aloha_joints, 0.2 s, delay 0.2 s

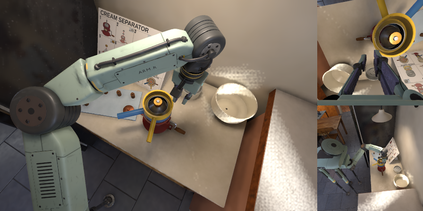R joints -53 117 79 86 -117 -102 -38, 737 39 240, -1 -1 -100, 1 100 -1, 20. Torso joints 569. Base. Camera 473 -26 690, 38 23 -90, 58 -81 4
[-0.921, 2.039, 1.376, 1.494, -2.044, -1.782, -0.660, 0.16, 0.569, 0.000, 0.000, 0.000]

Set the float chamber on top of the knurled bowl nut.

[-0.698, 2.006, 1.584, 1.144, -1.975, -1.738, -0.947, 0.16, 0.569, 0.000, 0.000, 0.000]
